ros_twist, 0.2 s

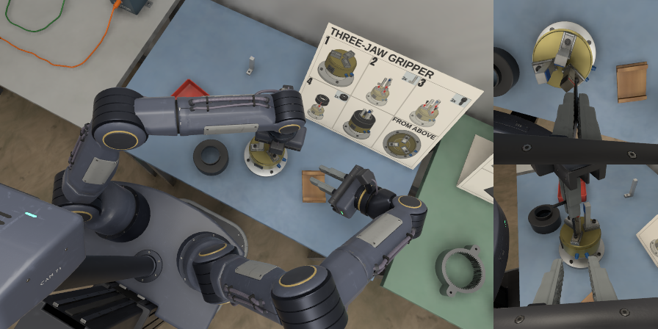R 377 -312 1089, 17 80 -57, 98 -21 0, 28. L 403 -182 1065, 0 0 -100, 22 -97 0, 4. Base. Camera 120 -241 1915, 23 12 -96, 46 -89 0

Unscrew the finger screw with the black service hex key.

right_twist: {linear: {x: 0.000, y: 0.000, z: 0.000}, angular: {x: 0.00, y: 0.00, z: 0.00}}
right_gripper: {position: 0.028}
left_twist: {linear: {x: 0.004, y: -0.001, z: 0.000}, angular: {x: -0.04, y: -0.02, z: -2.06}}
left_gripper: {position: 0.000}
cmd_vel: {linear: {x: 0.000, y: 0.000}, angular: {z: 0.00}}
